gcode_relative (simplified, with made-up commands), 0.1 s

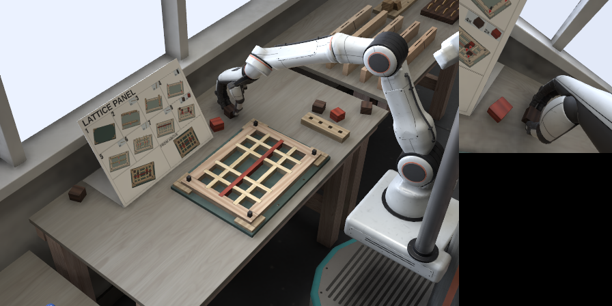R 742 53 22, 0 0 -100, 97 -24 0, 34, tips 22 40 176, 34 95 178, 9 95 177, -14 58 85, -30 58 77. Base. Camera -312 1368 1318, 47 -58 -67, -78 -63 0

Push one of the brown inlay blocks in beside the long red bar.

G91 G1 X-0.3 Y0.4 Z5.6 A0.0 B0.0 C0.0 S19.8
M100 (ring) 0.0 0.1 -1.2
M100 (little) 0.0 0.3 -0.9
